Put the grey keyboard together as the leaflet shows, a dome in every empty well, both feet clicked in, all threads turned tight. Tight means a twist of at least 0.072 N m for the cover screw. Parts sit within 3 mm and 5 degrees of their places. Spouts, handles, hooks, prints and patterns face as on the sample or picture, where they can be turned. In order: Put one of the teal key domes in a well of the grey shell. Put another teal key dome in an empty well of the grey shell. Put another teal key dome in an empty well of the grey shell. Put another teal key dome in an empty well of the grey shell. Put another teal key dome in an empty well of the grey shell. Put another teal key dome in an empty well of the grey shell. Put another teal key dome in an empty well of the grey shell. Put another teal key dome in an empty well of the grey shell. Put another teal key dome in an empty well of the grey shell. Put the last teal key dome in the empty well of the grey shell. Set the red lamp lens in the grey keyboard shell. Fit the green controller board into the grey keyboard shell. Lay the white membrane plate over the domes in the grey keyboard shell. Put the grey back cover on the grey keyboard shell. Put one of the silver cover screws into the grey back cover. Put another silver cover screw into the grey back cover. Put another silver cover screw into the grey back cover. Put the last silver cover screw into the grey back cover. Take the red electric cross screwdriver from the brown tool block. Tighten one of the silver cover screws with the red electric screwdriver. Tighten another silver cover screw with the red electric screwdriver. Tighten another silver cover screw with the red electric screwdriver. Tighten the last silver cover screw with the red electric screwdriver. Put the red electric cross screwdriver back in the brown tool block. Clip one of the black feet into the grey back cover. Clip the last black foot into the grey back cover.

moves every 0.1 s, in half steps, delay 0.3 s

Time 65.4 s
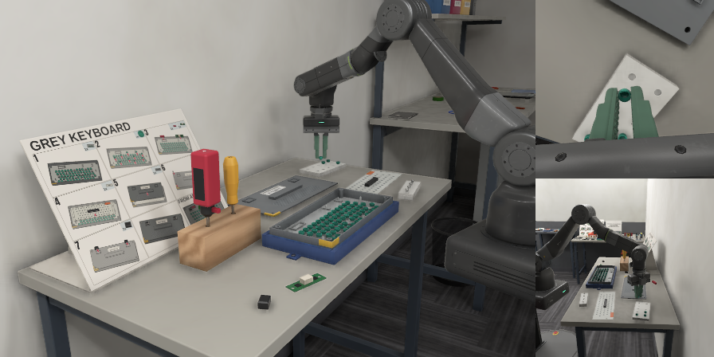C516 R541599632500600500400500507012e584494563

R505494392
R505496392
R505496392
R505496392
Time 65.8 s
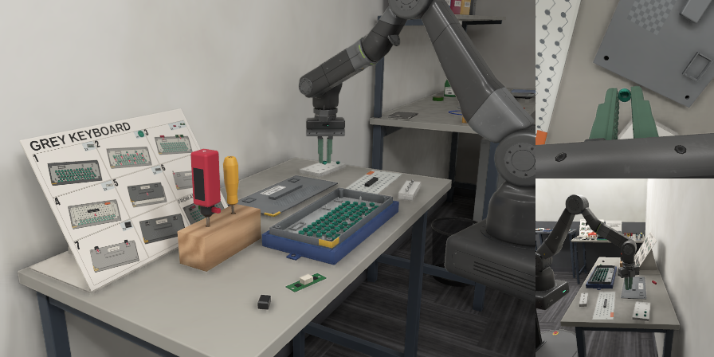C516 R542597608500600500400500507012e587483549

R505498392
R507500390
R507500390
R505500392
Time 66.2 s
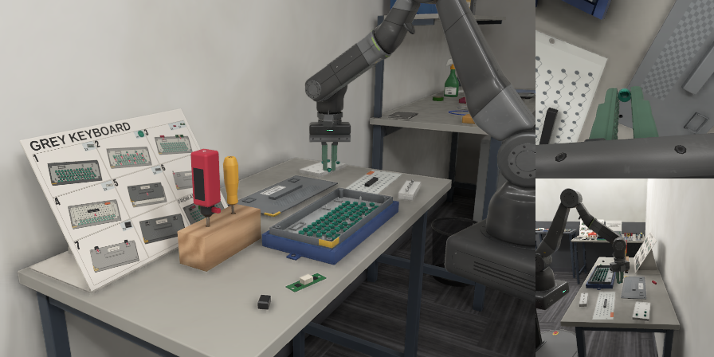C516 R542596586500600500400500507012e591475536

R505500392
R505502392
R507504392
R507504392
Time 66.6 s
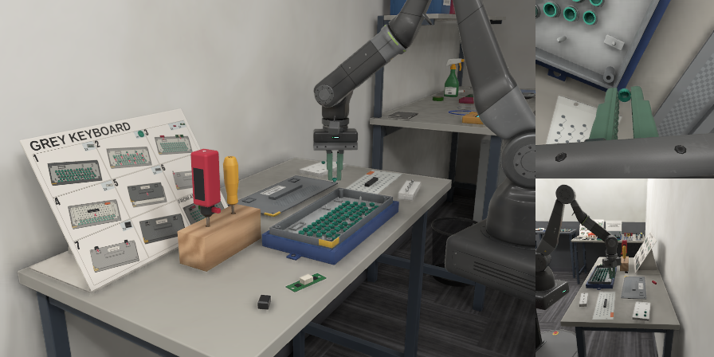C516 R543596562500600500400500507012e594470524

R505506392
R505510394
R505516398
R503522418
